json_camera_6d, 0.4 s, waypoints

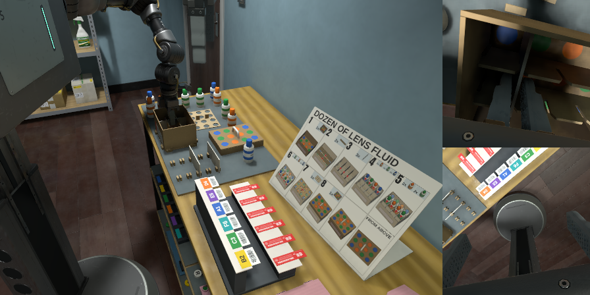R -30 -182 550, -1 82 57, -9 57 -82, 110. L -208 -111 1313, -1 82 57, 37 53 -76, 12. Base. Camera 730, 1 -82 -58
{"right": {"position": [-0.030, -0.182, 0.550], "rotation": [0.996, 0.056, -0.070, -0.090, 0.572, -0.815], "gripper": 0.110}, "left": {"position": [-0.208, -0.111, 1.313], "rotation": [0.929, -0.206, 0.309, 0.371, 0.533, -0.760], "gripper": 0.012}, "base": [0.000, 0.000, 0.000]}

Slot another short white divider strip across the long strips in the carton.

{"right": {"position": [-0.030, -0.182, 0.550], "rotation": [0.996, 0.056, -0.070, -0.090, 0.572, -0.816], "gripper": 0.110}, "left": {"position": [-0.204, -0.171, 1.262], "rotation": [0.945, -0.185, 0.271, 0.328, 0.545, -0.772], "gripper": 0.012}, "base": [0.000, 0.000, 0.000]}
